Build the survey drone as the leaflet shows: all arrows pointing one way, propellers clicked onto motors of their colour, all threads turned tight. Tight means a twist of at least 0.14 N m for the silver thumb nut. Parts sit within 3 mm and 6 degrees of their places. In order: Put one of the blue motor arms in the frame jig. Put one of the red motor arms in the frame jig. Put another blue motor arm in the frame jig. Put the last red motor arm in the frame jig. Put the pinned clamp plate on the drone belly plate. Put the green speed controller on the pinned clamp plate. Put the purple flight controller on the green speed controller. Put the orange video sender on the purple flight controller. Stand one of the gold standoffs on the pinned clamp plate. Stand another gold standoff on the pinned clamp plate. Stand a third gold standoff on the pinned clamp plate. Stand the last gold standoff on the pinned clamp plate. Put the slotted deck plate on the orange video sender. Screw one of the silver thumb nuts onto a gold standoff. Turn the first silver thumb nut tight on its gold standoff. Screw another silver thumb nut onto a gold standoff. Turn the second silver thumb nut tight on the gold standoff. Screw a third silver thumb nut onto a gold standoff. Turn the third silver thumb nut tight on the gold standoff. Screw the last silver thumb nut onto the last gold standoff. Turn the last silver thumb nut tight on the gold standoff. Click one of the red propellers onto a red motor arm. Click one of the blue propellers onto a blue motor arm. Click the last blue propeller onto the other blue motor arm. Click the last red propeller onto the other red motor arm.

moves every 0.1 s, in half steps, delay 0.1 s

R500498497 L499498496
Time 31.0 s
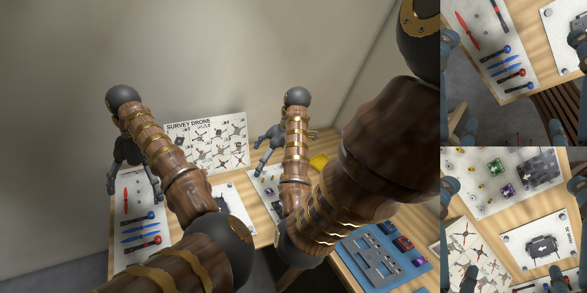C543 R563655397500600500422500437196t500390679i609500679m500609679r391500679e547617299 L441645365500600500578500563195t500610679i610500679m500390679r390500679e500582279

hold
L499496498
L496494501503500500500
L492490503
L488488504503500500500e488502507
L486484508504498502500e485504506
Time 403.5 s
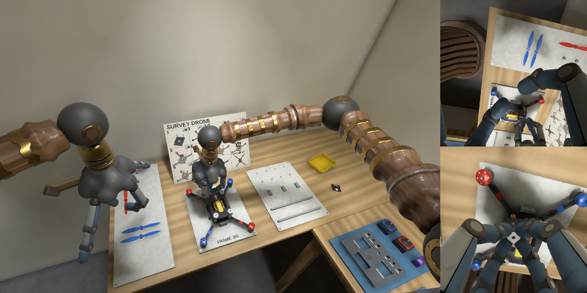C543 R495685382500600500598500480015t500483678i517500678m500517678r483500678e596590388 L437636330500600500403500523024t500522663i645500659m500478663r354500658e372571249

R500498497501498502500
hold
R503498498
R503500498
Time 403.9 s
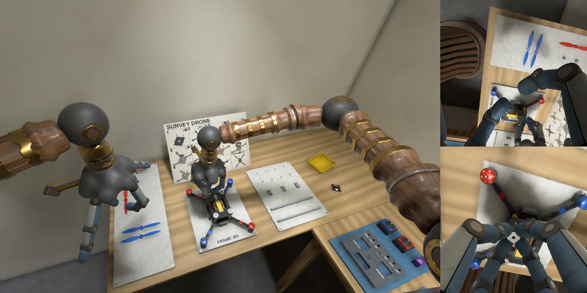C543 R495685382500600500598500481015t500483678i517500678m500517678r483500678e596590388 L437636330500600500403500523024t500522663i645500659m500478663r354500658e372571249

R504514499
R506528501
R506532501
R504532499
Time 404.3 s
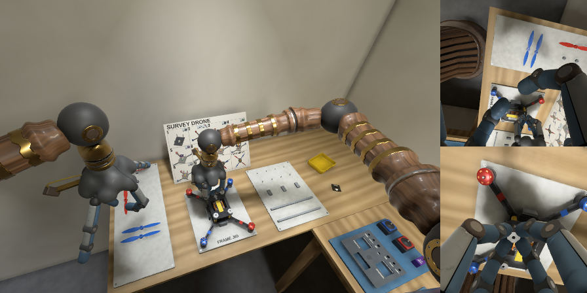C543 R495690382500600500598500481015t500483678i517500678m500517678r483500678e596593387 L437636330500600500403500523024t500522663i645500659m500478663r354500658e372571249

R503524498e489512498
R502514499
R502506499
hold
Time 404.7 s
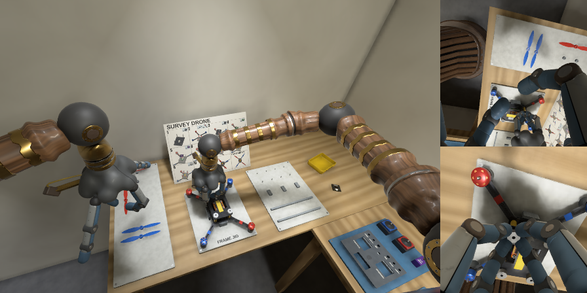C543 R495695382500600500598500481015t500483678i517500678m500517678r483500678e596595387 L437636330500600500403500523024t500522663i645500659m500478663r354500658e372571249

hold
R502500499500540500500
R502500499500580500500e500518497
R503500498500592500500
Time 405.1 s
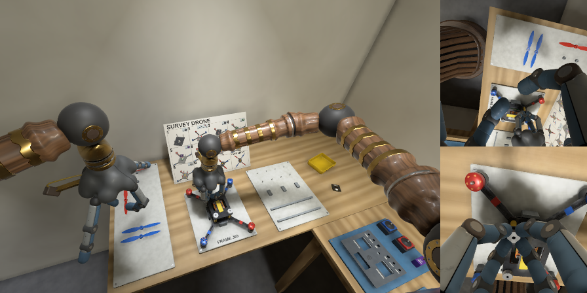C543 R495695382500600500588500453015t500483678i517500678m500518678r483500678e596596387 L437636330500600500403500523024t500522663i645500659m500478663r354500658e372571249

R503500498500594500500
R502500499500594500500e502522496
R502500499500592500500
R503500498500592500500
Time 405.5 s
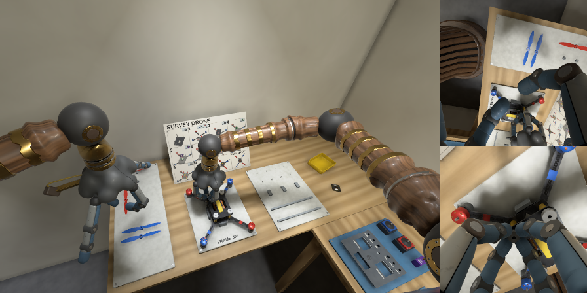C543 R495695382500600500536500407015t500483678i517500678m500517678r483500678e597601386 L437636330500600500403500523024t500522663i645500659m500478663r354500658e372571249

R503500498500594500500e501524494
R502500499500594500500
R502500499500592500500
R500500497500592500500e501524494
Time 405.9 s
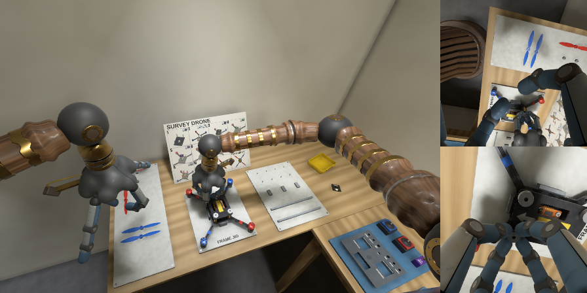C543 R496695382500600499466500406015t500483678i517500678m501517678r483500678e599607385 L437636330500600500403500523024t500522663i645500659m500478663r354500658e372571249

R500500497500594500500
R500500497500596500500
R502500499500598500500e500532490
R502500499500598500500
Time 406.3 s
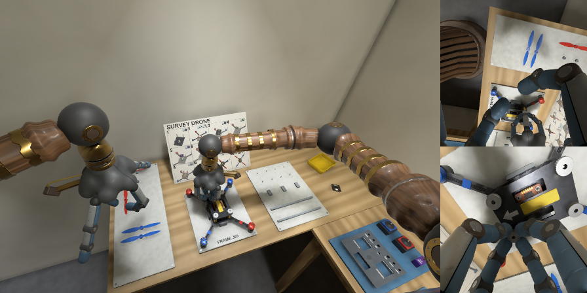C543 R496695382500600500412500453015t500483678i517499678m501517678r483500678e599613383 L437636330500600500403500523024t500522663i645500659m500478663r354500658e372571249

R502500499502596499500
R502500499502596499500e497532490
R502500499501598502500
R502500499501598502500e499536486
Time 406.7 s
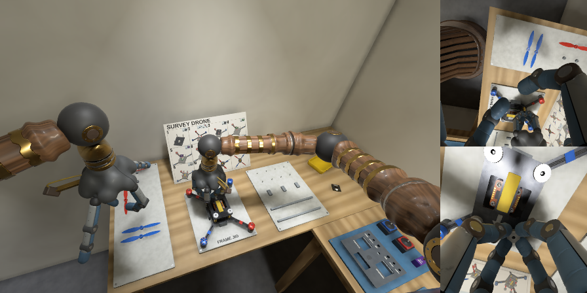C543 R496695382500600500403500526015t500483678i517499678m500517678r483500678e600621380 L437636330500600500403500523024t500522663i645500659m500478663r354500658e372571249

R502500499500598500500
R502500499500598500500e495536484
R502502499500596500500t500507497i489502494r511498494
R502502499500596500500e494538482
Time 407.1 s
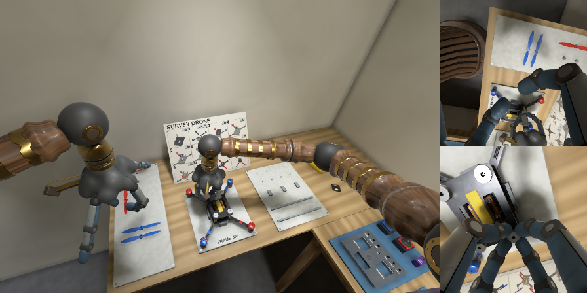C543 R495695382500600500447500585015t500483678i517500678m500517678r483500678e599629376 L437636330500600500403500523024t500522663i645500659m500478663r354500658e372571249

R502500499501598502500
R503500498501598502500
R502502499500600500500e489540476
R502502499502602499500
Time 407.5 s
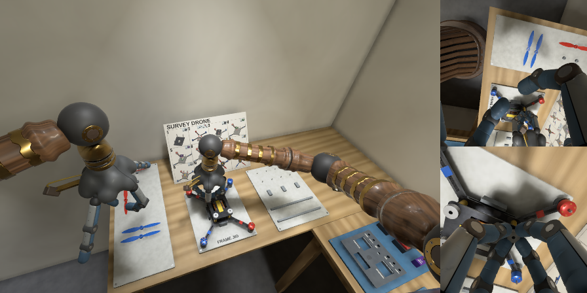C543 R495695382500600499520501598015t500483678i517500678m500517678r483499678e598638371 L437636330500600500403500523024t500522663i645500659m500478663r354500658e372571249

R502500499502602499500e485540474
R502500499500602500500
R502502499500602500500e484542469
R502502496503594500500t500505497i492501496m500492496r509499496
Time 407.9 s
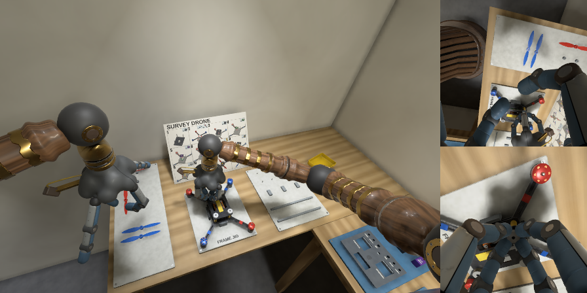C543 R496695382500600499584501555015t500483678i517500678m500517678r483499678e596648365 L437636330500600500403500523024t500522663i645500659m500478663r354500658e372571249

R500500497503558500500t500502499i497500499m500497499r503500499
R502498499t500499500i501500500m500501500r499500500
Rt500498500i501500500r499499500
Rt500498500i502500499m500501499r498499499
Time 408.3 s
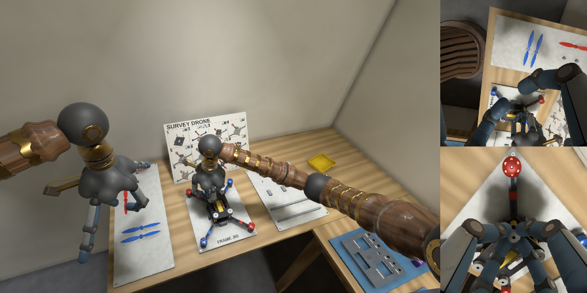C543 R495695382500600500595500532018t500482679i518500679m500519679r481500679e594651362 L437636330500600500403500523024t500522663i645500659m500478663r354500658e372571249

R502498499500500500500t500497500i502500500m500502500r498499500
Rt500495500i505500500m500505500r495500500
R503498498500498500500t500495500m500506500r495500500
R503498498500466500500i504500500m500504500e505480516
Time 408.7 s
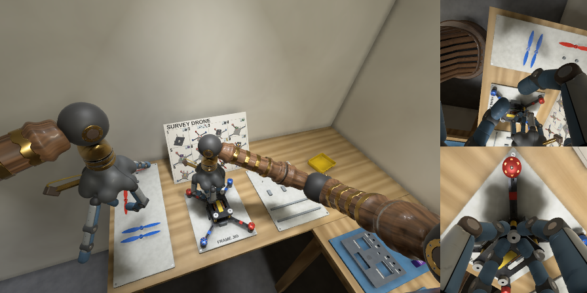C543 R495695382500600500595500532026t500477678i522500678m500523678r477499678e594651362 L437636330500600500403500523024t500522663i645500659m500478663r354500658e372571249

R503496498500424500500
R503496500500402500500i502500501e511454534
R503498500500400500500
R503498500498400501500m500500501e510454530
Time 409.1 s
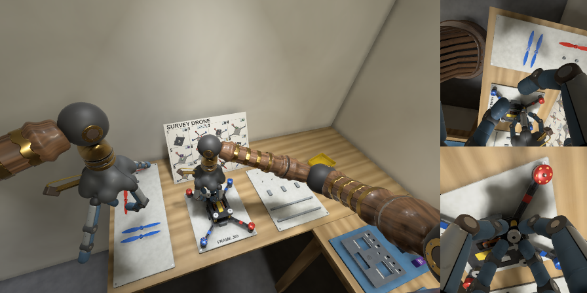C543 R495694382501600501554499584029t500476678i525500679m500524678r475499678e597642369 L437636330500600500403500523024t500522663i645500659m500478663r354500658e372571249

R503498498498400501500
R502496499500400500500e506456528
R502498499500400500500
R502498499498400501500e502456523
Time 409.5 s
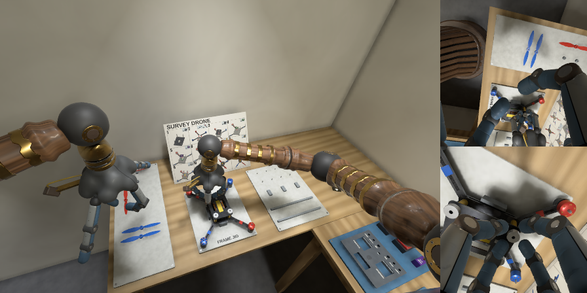C543 R495694382500600501480499598030t500476678i525500679m500525679r475499678e599633375 L437636330500600500403500523024t500522663i645500659m500478663r354500658e372571249

R503498498498400501500
R504498499500400500500
R503498500500402500500e497460520
R502498499500404500500
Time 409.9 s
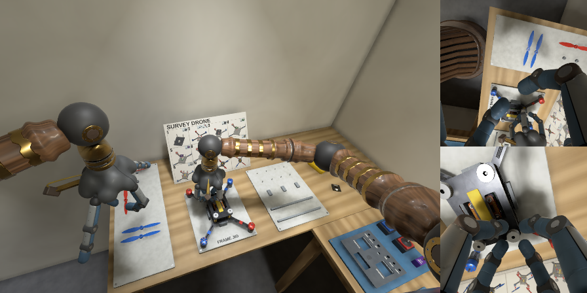C543 R495694382500600501418500557030t500476678i525500679m500525679r475499678e600624379 L437636330500600500403500523024t500522663i645500659m500478663r354500658e372571249

R503498500500404500500
R503498498499404498500e495464514
R503498498499406498500
R502496499498406501500e496466511
